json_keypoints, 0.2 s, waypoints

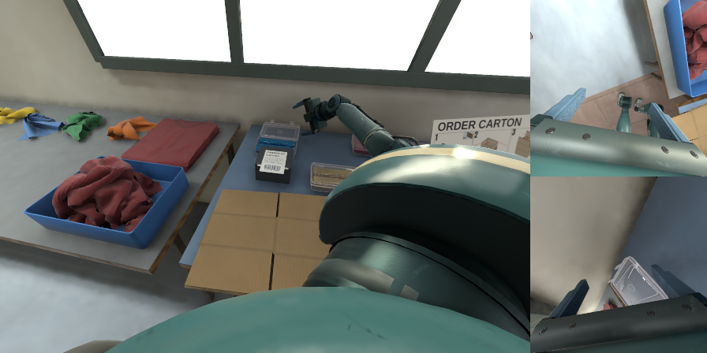R 549 -695 81, 80 -12 -59, -58 8 -81, 110. L 469 275 236, 0 0 -100, 0 -100 0, 110. Base. Head -43 43. Camera 90 -57 466, 53 -50 -68, -68 -73 0
{"right": {"points": [453.1, -680.6, 150.9, 587.0, -700.7, 133.4, 511.6, -690.2, 28.0]}, "left": {"points": [469.0, 275.5, 355.9, 469.0, 210.5, 235.9, 469.0, 340.5, 235.9]}, "base": [0.0, 0.0, 0.000], "head": [-0.751, 0.750]}

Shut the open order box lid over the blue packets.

{"right": {"points": [458.7, -681.5, 140.2, 592.5, -701.9, 122.8, 517.2, -691.3, 17.3]}, "left": {"points": [468.9, 275.6, 355.9, 468.9, 210.6, 235.9, 468.9, 340.6, 235.9]}}
